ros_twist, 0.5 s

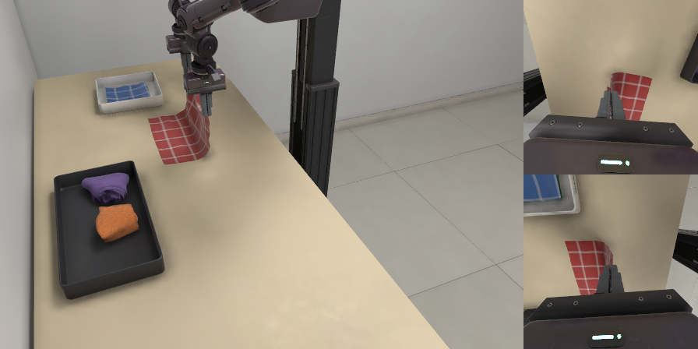R 329 -96 173, 0 4 -100, -100 1 0, 2. L 343 182 161, 0 -4 -100, 100 0 0, 2. Base. Camera 632 1336 803, -30 -75 -60, -93 37 0

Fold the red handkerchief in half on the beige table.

right_twist: {linear: {x: -0.100, y: -0.002, z: -0.088}, angular: {x: 0.00, y: 0.00, z: 0.00}}
right_gripper: {position: 0.003}
left_twist: {linear: {x: -0.093, y: -0.002, z: -0.079}, angular: {x: 0.00, y: 0.00, z: 0.00}}
left_gripper: {position: 0.003}
cmd_vel: {linear: {x: 0.000, y: 0.000}, angular: {z: 0.000}}
